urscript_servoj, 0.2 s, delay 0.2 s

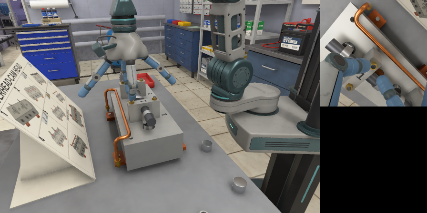R joints -27 -2 4 93 2 83 95, 512 238 194, 0 0 -100, 38 -92 0, 20, tips 0 -19 157, 124 0 138, 0 20 157, -124 0 138. Torso joints 544. Base. Camera 386 738 413, 8 -88 -47, -100 -8 -3
servoj([-0.4632, -0.0417, 0.0756, 1.6154, 0.0316, 1.4474, 1.6535])
rq_move(223)
set_thumb([0.000, -0.019, 0.157])
set_index([0.124, 0.000, 0.138])
set_middle([0.000, 0.020, 0.157])
set_ring([-0.124, 0.000, 0.138])
set_torso([0.544])
set_base([0.000, 0.000, 0.0000])

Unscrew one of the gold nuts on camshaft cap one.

servoj([-0.4635, -0.0395, 0.0791, 1.6810, 0.0213, 1.3785, 1.6610])
rq_move(222)
